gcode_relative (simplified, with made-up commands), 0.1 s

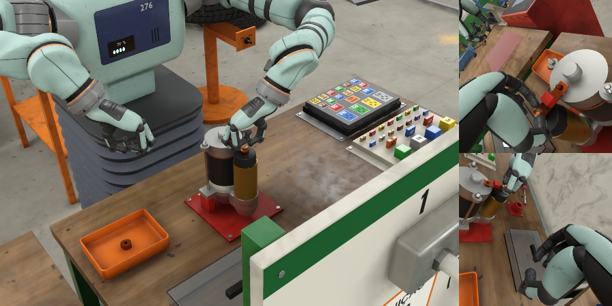R 446 -219 252, 0 0 -100, 76 65 0, 6, tips 14 26 91, 15 52 91, 5 37 62. L 489 -2 184, 0 1 -100, 18 98 1, 6, tips 14 -26 90, 17 -53 92, 6 -36 57. Base. Camera 1133 -520 795, -64 48 -60, 62 79 -3

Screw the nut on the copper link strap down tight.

T1 G91 G1 X0.0 Y0.3 Z0.1 A0.0 B0.0 C0.0 S6.2
T2 G91 G1 X-0.3 Y0.4 Z0.3 A0.2 B0.1 C10.5 S5.6
T2 M100 (middle) 0.0 0.0 1.6
